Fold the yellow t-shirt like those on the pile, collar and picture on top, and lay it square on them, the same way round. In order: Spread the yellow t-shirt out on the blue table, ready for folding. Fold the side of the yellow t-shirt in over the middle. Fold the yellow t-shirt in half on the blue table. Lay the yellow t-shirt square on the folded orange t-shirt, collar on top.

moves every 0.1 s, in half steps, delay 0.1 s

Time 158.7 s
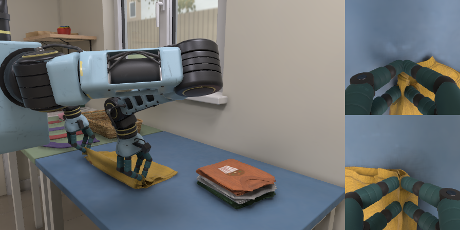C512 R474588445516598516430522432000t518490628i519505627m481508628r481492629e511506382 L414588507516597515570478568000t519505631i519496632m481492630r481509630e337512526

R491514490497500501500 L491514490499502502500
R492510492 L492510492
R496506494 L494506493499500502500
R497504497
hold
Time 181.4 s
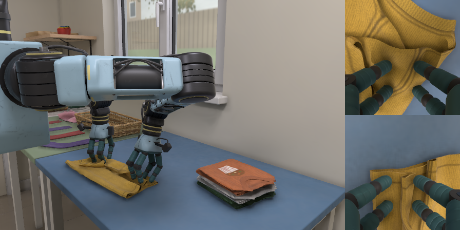C512 R477592451481597482431474433025t518479631i519521631m481521631r481479631e510511393 L435592492500600500524500597026t518521631i519479631m481479631r481521631e373513529

R486498487 L488500462
R488498488 L488500462
R488500488t500499500 L488500462
R488500488 L490498463
R488500488 L491498465
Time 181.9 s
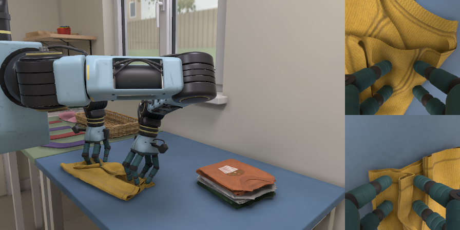C512 R475592449481597482431474433026t518479631i519521631m481521631r481479631e510511392 L433592484500600500524500597026t518521631i519479631m481479631r481521631e375514528

R488500488 L491500465
R488500488t500501500 L492500468
R490498489 L493500471
R490498489 L494500473
R491498491 L497498477e514494498
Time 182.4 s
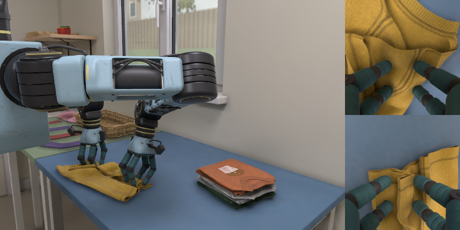C512 R473591447481597482431474433026t518479631i519521631m481521631r481479631e510511391 L432592478500600500524500597026t518521631i519479631m481479631r481521631e378515528

R491498491 L497496481
R492490494501498498500 L498490484
R492482494503496497500e501486494 L499480487500502500500
R494474495504496495500e501482492 L499472488500504500500
R494466493506496496500e500478489 L500464491500506500500
